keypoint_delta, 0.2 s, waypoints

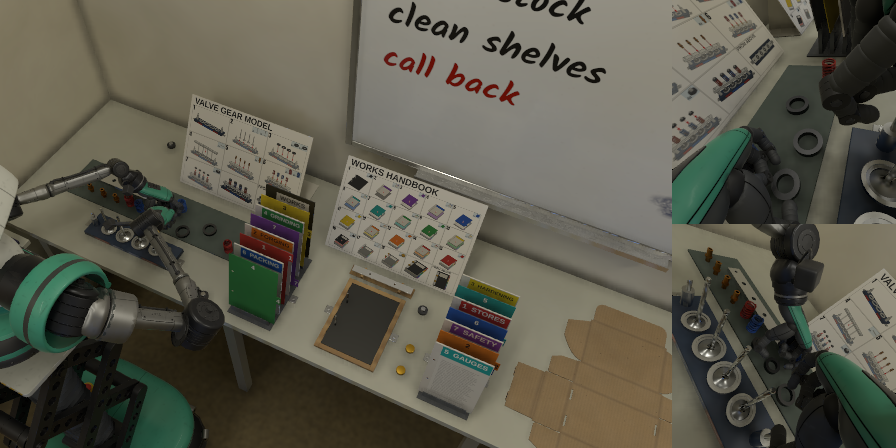R -474 1473 1047, -1 100 1, -7 -1 100, 27, tips 16 17 107, 16 75 108, 6 44 72, -10 39 62, -21 39 58. L -491 1554 1156, 3 93 -36, -95 -8 -30, 27, tips 16 -18 107, 16 -76 107, 7 -44 74, -10 -41 66, -22 -39 59. Base. Camera 1576, 2 80 60, 100 -3 0

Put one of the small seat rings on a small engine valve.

R501501499500501495498501504t500500500i500500500m501500502r500500501l500500502 L501501500505500501496499499t500500500i500500500m500500500r500500500l500500500 B500500500
